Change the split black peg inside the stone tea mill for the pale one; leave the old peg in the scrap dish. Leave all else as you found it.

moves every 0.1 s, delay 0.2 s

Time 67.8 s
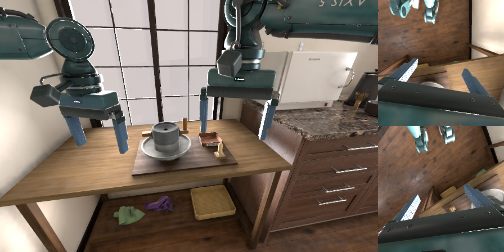C524 R522535322499600500403500525110e578494273 L448547326500600500404500527110e392496276 E515525

hold
B503499504
B511496514
B522492528
B533489542
B541486554
B548485563
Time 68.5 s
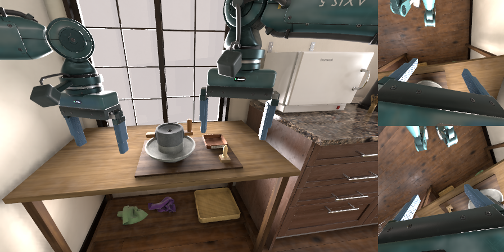C524 R522535322500600500403499525110e577494271 L448547326500600500404500527110e391496277 E515525

B554483570
B557483573
B557483573
B554483571
B550484566
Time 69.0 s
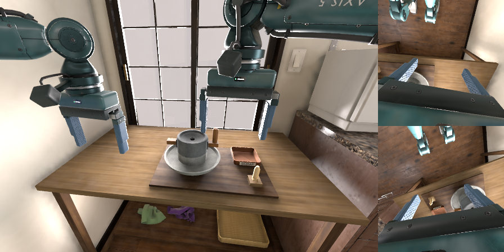C524 R522535322499600500403499525110e577494268 L448547326500600500404500527110e391496276 E515525

B544486557
B535489546
B526492534
B515495521
hold
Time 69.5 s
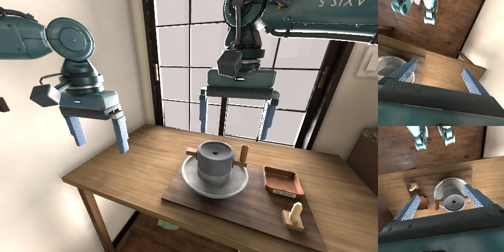C524 R522535322499600500403500525110e577494271 L448547326500600500404500527110e391496276 E515525

hold
hold
hold
hold
hold
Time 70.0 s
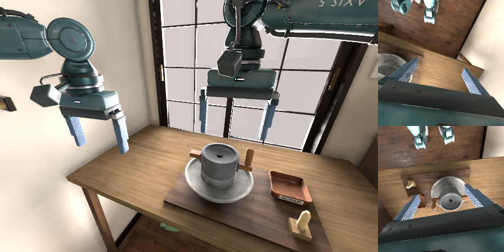C524 R522535322500600500403500525110e578494274 L448547326500600500404500527110e392496276 E515525

hold
E492508
E478521
E467531
E471527
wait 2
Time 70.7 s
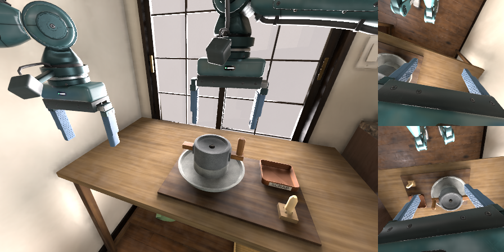C528 R515534324499600500402500519110e574492279 L441545322500600500402500520110e388494269 E511529

hold
hold
hold
hold
R501501501500501500460 L499500499500500497460
R501501502500502501460 L498500497501499494460
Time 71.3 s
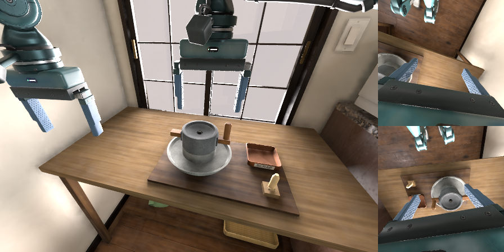C531 R509533325499600500401500512110e571491284 L436544319500600500401500514110e386493263 E507532

R502502503500503501460 L497499495502498489460
R504503504500504501460 L496499494502497485462
R505504506500505502468 L496499494501496483500
R505503506500505502500 L496499494501496482500
R506503506500506502500 L497499494501497482500
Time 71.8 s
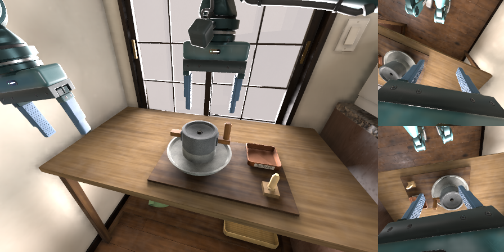C531 R511534327498600500402498518079e572492285 L434544317518598503402518510075e379502259 E507532

R505504506499506502500 L498499494501497482500
R506505507499506502500 L499498496500497482500
R506504507499507502500 L499499497499497482500
R507504507500507503500 L501499497498497481500
R506504507500507503500 L502499498497497481500
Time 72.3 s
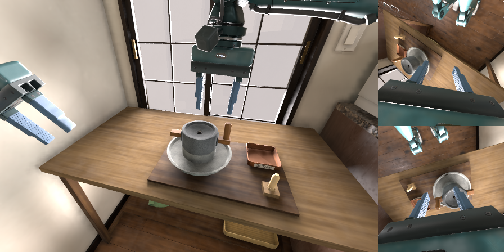C531 R514536331493600499405494530061e576494285 L433543314553584506415553504060e367532255 E507532

R507504508499508503500 L503498499497497482500
R507504508499509503500 L504499500496497482500
R508505508499509503500 L506500502495498482500
R508505508499510503500 L508500504494498483500e505525500
R509505509499511503500 L510500506493498483500
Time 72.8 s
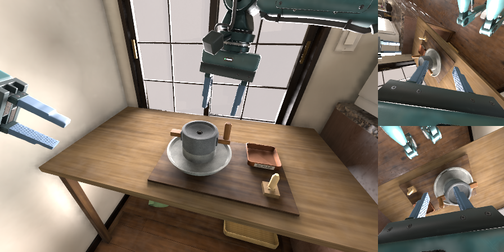C531 R517538334488599500410489543061e579496286 L434542313577564505436577497060e368554258 E507532

R510505509498511504500 L512501509492498483500
R510506510498512504500 L516502512490498484500
R511507511498514504500e509503498 L519503514489498486500
R512507511498515505500e509503498 L521504518487499488500
R512507510497516505500 L522505521486499490500e504499517
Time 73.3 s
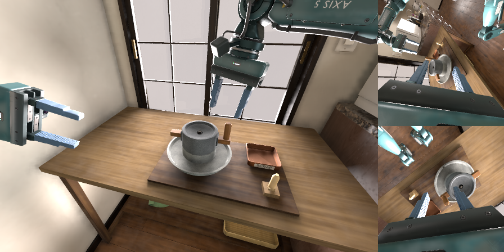C531 R523542340480598500424485564061e584499286 L442543319594535500465591479060e371565259 E507532

R512508510497516505500 L525506524485498493500e511510526
R511508510497516506500 L527508526484498496500e517514533
R511507510497516506500 L528509528483498500500e519510536
R510508509497516505500 L528510530482498503500e521506537
R509508508497516505500 L526510529483497505500
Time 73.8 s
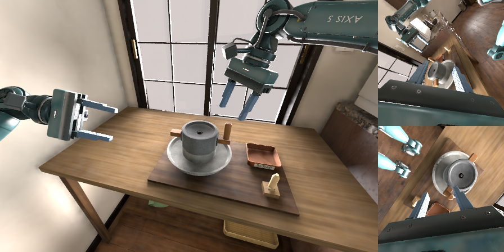C531 R529545345471596501446483582061e589501285 L455546330597524494476586455060e375567270 E507532

R509508507496515505500 L523510528483497507500
R508507506496514505500 L520509526484496509500
R507507505497513505500 L518509525485496511500
R506507504497512505500 L515509523486495512500
R506507504497512504500 L512508522487494513500
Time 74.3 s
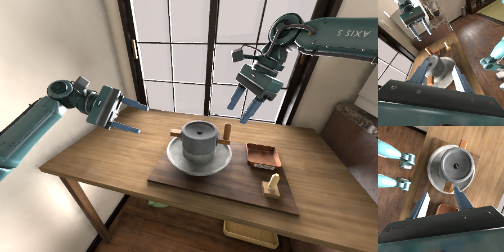C531 R533549349463593504473485595061e594504284 L468551345594533490470564429060e387568289 E507532

R505507503497511504500 L509507521488494513500
R504506503497511504500 L507507520489495514500
R504507503497510504500 L506507518490494515500
R503507502497510504500 L503506516490494515500
R503506502497510504500 L500505515491493515500e513478514
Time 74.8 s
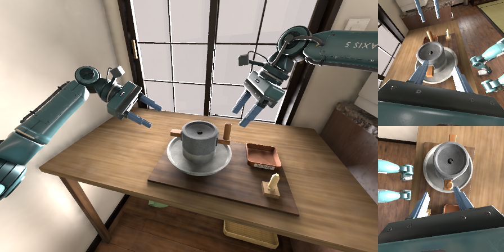C531 R536553351457590508496490599061e598507283 L473555357584553488465537414060e397561302 E507532

R503506501497509503500 L499505515492493515500e513476513
R502507501497508503500 L497505513493493516500
R502507501497508504500 L495504512493493516500
R502507501498508504500 L494504511494494516500
R501506500498507503500e503499497 L493503509495494515500
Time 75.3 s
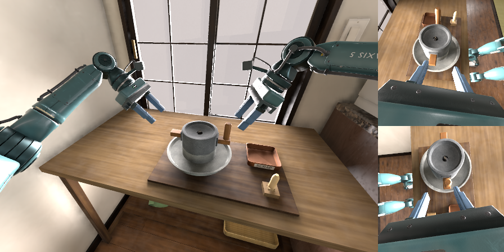C531 R538557352452587510513496599061e601509282 L473558365567573488469512406060e405550309 E507532

R501504500498505502500 L494502506497495511500
R500502500499504501500 L495501504498497507500
hold
L500500501500500501500
hold
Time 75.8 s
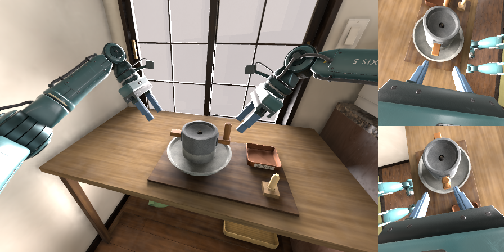C531 R538559352450586513524499597061e603510280 L470559369552585487476500403060e412542313 E507532

hold
R501502502 L503501501
R502504504 L506504503
R503508506500500501500 L511508505
R503511508500501501484 L515512506501500500484
R501516509 L518517505
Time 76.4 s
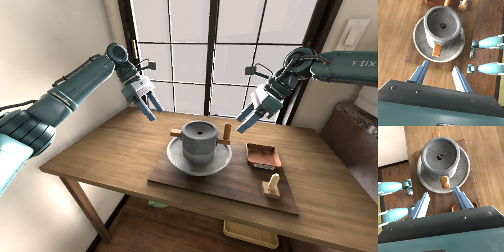C531 R539560353450586513524500597061e603510281 L472561370551585487476500403060e414542314 E507532

R496521508 L518521503
R490523506 L517523500
R487524504 L516524498
R486523503 L515523496
R487521503 L513521497
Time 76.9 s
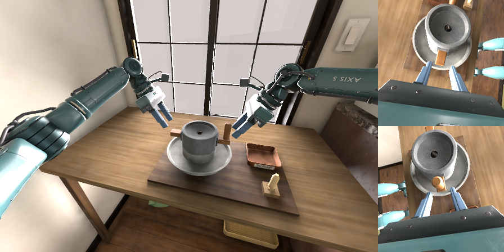C531 R536572357449585513524500597045e600516286 L482572371551585488476501403044e419548315 E507532

R489517503 L510517498
R492513502 L507514498
R495509501 L505509498
R497505501 L503505499
L502502500
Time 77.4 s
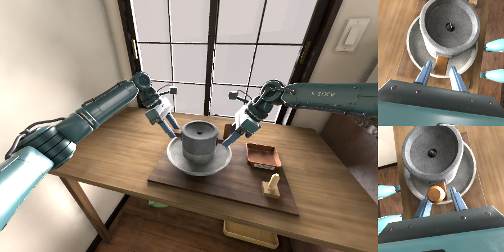C531 R531580359449585513525500597045e598519289 L487581370551585488476501403044e420553315 E507532

R500501500
hold
R500500500500500500460 L499500500500500500460
R500500500500500500460 L499500500500500500460
R500500500500500500460 L500499500500500500461
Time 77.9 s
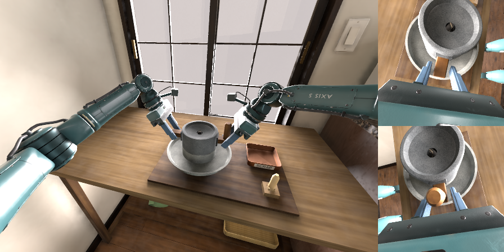C531 R530581359449585513525500597045e597520289 L488581370551585488476501403044e420553315 E507532

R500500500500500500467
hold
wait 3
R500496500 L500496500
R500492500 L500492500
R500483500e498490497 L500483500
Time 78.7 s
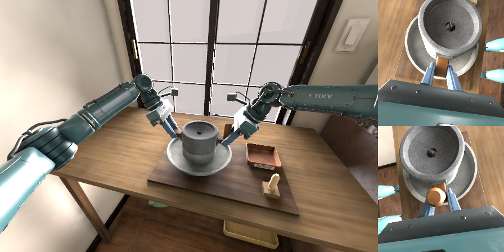C531 R530581359449585513524500597028e597520289 L487581370551585487475500403028e420553315 E507532

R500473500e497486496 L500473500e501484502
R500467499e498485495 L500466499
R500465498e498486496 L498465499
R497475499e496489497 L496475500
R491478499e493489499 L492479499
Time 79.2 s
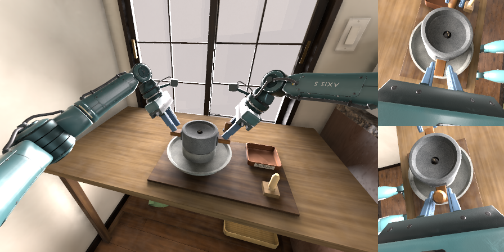C531 R530571359449585514525499597029e597515288 L488571370552585488476501403029e420548316 E507532

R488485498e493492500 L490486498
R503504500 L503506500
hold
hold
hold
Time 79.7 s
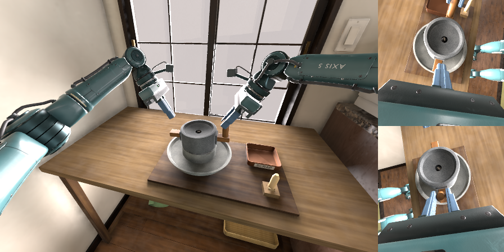C531 R529564359450586513525499597024e595512288 L486563369552585488476501403000e421544316 E507532

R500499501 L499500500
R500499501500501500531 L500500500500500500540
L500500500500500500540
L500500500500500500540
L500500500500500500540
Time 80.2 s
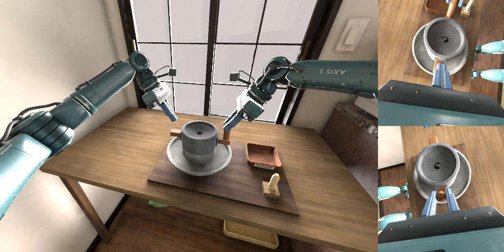C531 R530565359449585513524500597024e596513287 L487565369551585488476501403000e421544316 E507532

L500500500500500500538
hold
hold
hold
hold
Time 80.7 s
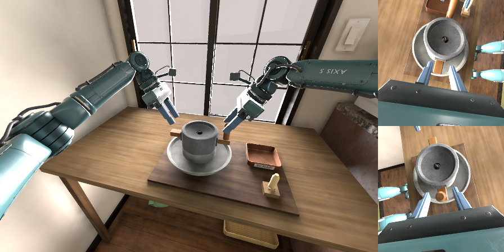C531 R530565359449585513525500597055e596513287 L487565369551585488476501403045e421544316 E507532

hold
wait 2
R500504500500500500491 L500504501500500500491
R500508500 L501508501
R501514500501500500500 L501515501500501500500
R501519500 L502520500
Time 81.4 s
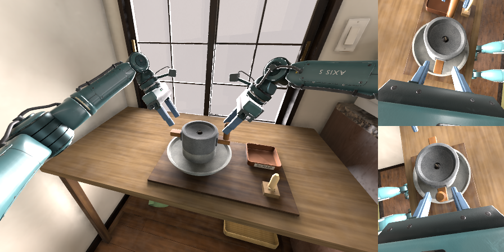C531 R530567359449585513525500597046e596513288 L487567370551585488476501403047e421545316 E507532

R501523500 L502523500500501500500
R501523500 L501523501501502501500
R500520499 L501521501
R500515500 L501516500500500500500
R500510500 L500510500
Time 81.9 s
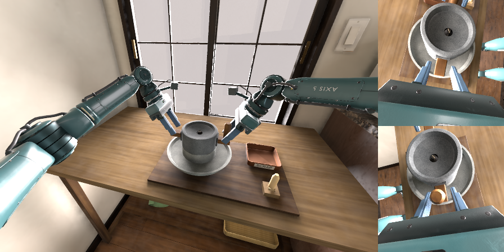C531 R530578359449585514525499597046e597518289 L488578370550586487474501404047e421551316 E507532

R500506500 L499505500
L500502500
hold
R500500500500500500460 L500500500500500500460
R500500500500500500460 L500500500500500500460
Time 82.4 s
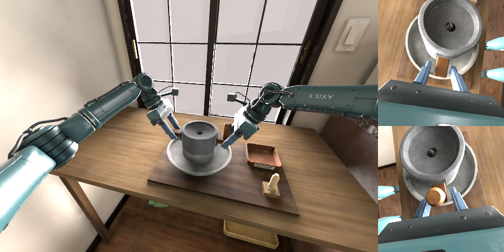C531 R530581359449585514525499597046e598520289 L488581370551585487474501403047e421552315 E507532

R500500500500500500460 L500500500500500500460
L500500500500500500466
hold
hold
hold
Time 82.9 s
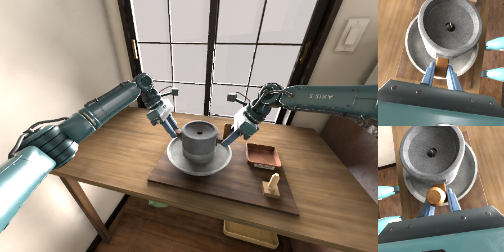C531 R530581359449585514525499597028e598520289 L488581370550585487474501404028e421552316 E507532

hold
R500496501 L500497501
R500492501 L500492501
R500483501 L500484501
R500473499 L500473499
R500466498501500500500e497482495 L500466499
R499466499 L499463499
R496465499 L496465499
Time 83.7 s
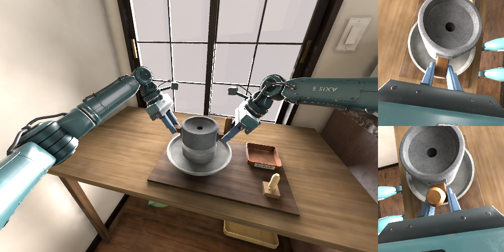C531 R530575359449585514525499597028e597518288 L487575370550585487474501403028e421550316 E507532

R492468498 L491469498
R482476496 L481477497e488489497
R471484496 L470484496e480493494
R461490494 L460491494e473499491
R455494494 L455494493e470500488
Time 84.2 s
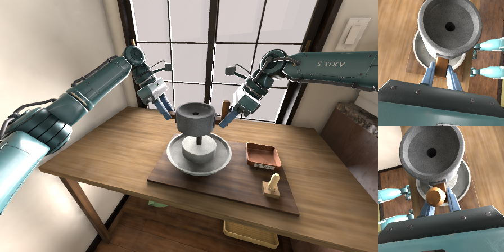C531 R524561358450585514526499597028e594510287 L482561369550585487474501404028e421542316 E507532

R452496493 L452497493
R452497493 L452497493
R453500493501499501500 L453500493
R454503494 L454504493
R456509494e467501509 L456510493
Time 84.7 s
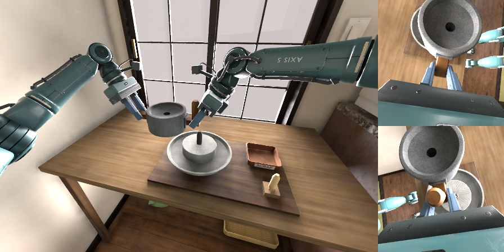C531 R499560355450585514526499597028e580506292 L457560366550586487474501403028e406543310 E507532

R457513494 L457514494
R458516493 L458517494
R458518493 L458519494
R461520494 L461521494
R466522495 L466523495
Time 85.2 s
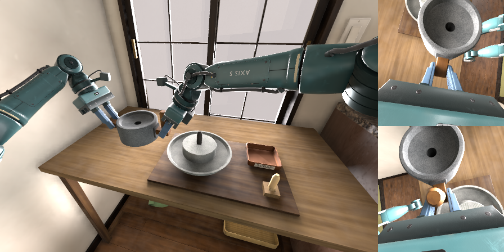C531 R475569352450585514526499597028e562508297 L433569364550586488474501403028e394546301 E507532

R476527496 L476528496
R485531497 L484533497e493508491
R493535498 L493536498
R498536498 L498537498
R501532498 L501534499
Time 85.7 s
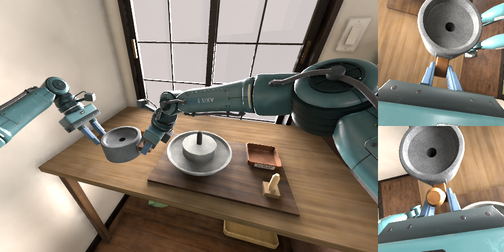C531 R461586351450585514525499597028e548518300 L418585362550586488474501403028e388551295 E507532

R501526498 L501528499
R501518499 L500519499
R501511499 L500512499
R501505499 L500505499
R501501499 L500502499
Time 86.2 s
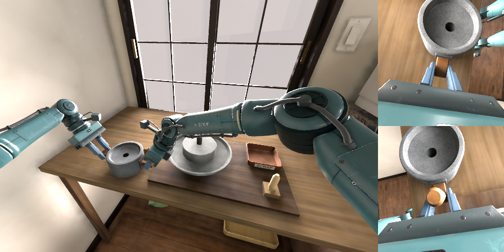C531 R461602351450585514525499597028e546528302 L418602362551585487474501403028e388558293 E507532

hold
hold
R501497499500500500500
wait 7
R500500500500500500518
hold
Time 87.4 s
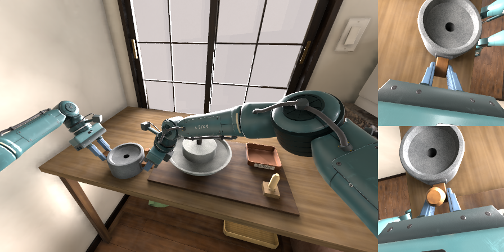C531 R461603351449585514526500597028e546529303 L418603362550585487474501404028e388558294 E507532

hold
hold
hold
R500500499
hold
R501498499
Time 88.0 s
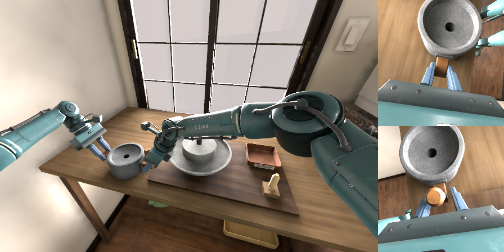C531 R461603351449585514526500597046e546529303 L418603362550585487474501403028e388558295 E507532

R503495499501499500500
R505487499
R507478498
R509469498
R510464498
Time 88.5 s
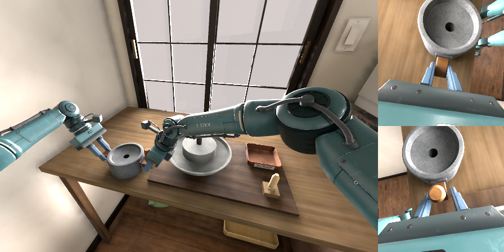C531 R462600351449585514525499597046e547527303 L418603362550585487474501404028e388558294 E507532

R509460498
R510459499
R514461503
R520467507500500501500
R527474512500500503500
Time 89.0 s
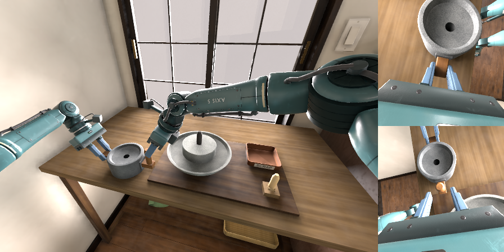C531 R467581350449585514525499597046e554515300 L418603362550585487474501403028e388558295 E507532

R533481516500499503500
R537487518500499503500
R539492517500499503500e528505497
R542497516501499503500
R542500514
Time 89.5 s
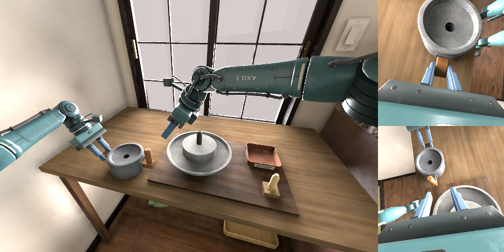C531 R482568356445583514524499597046e567513298 L418603362551585487474501403028e388558294 E507532

R539502512500500501500
R532502510500500502500
R522501506
R513501503
R506500502
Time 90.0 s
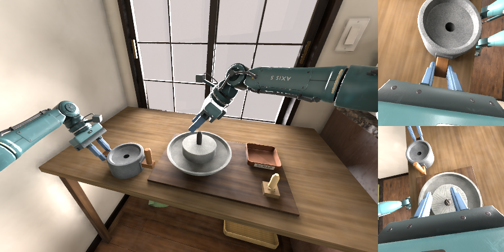C531 R503567364442580514523499597046e581518297 L418603362551585487474501403028e388558294 E507532

hold
hold
R500500500500500500488
R500503500
R499507500
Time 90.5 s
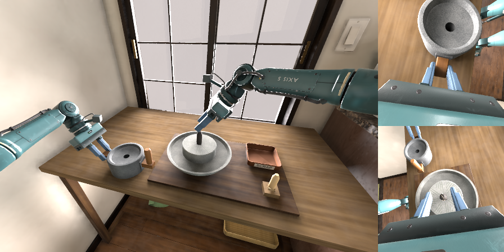C531 R507567365441580514523500597046e583519296 L418603362551585487474501403028e388558294 E507532

R499512500
R499517500
R500520500
R500520500
R500517499500500501500
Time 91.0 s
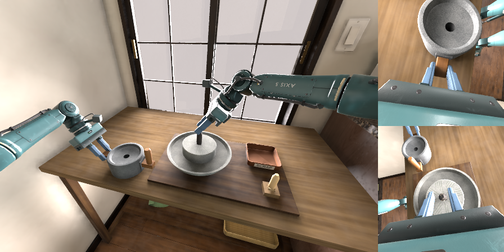C531 R507572365441580514523500597034e583521297 L418603362551585487474501403028e388558294 E507532

R499513499
R500509500
R500505500
hold
R500500500
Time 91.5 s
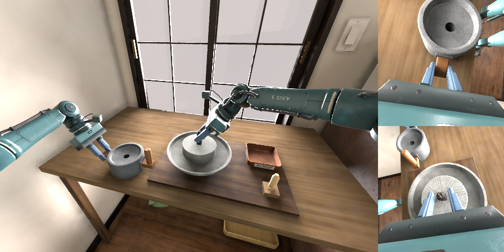C531 R506581365441579514523500597034e584526298 L418603362551585487474501403028e388558294 E507532

R500500500500500500466
R500500500
hold
hold
hold
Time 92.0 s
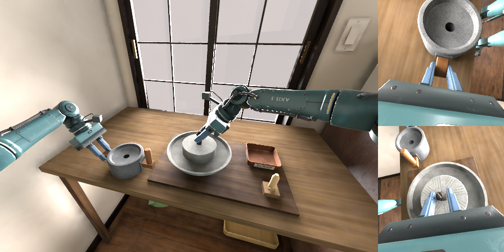C531 R507581365441579514523500597024e584526298 L418603362551585487474501403028e388558294 E507532

hold
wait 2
R500497500e499495499
R500494500
R500488500
R501485500
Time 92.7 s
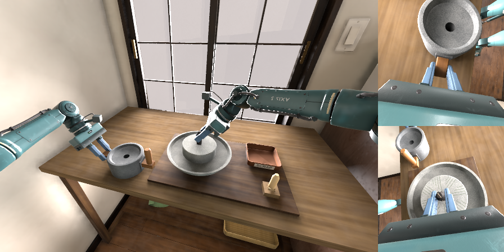C531 R506581365441579514523500597019e584525298 L418603362551585487474501403028e388558294 E507532

R504483500500500498500
R508485500499500496500
R516491500498500492500
R525499500497500489500
R532506500497500486500
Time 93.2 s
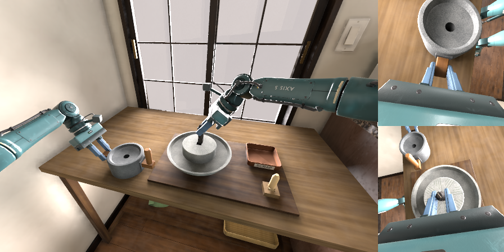C531 R508573365443581514523500597019e583521297 L418603362551585487474501403028e388558294 E507532

R537510500496500484500
R540511500496500482500
R540511500496500482500
R540510500496500482500e491493500
R540510500496500482500
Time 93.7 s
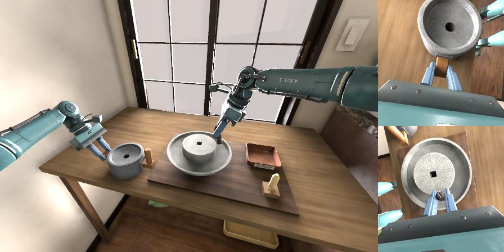C531 R526577365466594508523500597019e582517296 L418603362551585487474501403028e388558294 E507532

R539510500496500482500
R540510500496500483500e496505504
R540510500496500483500e499510504
R540509500496500482500e499512504
R538509500496500482500e496512505
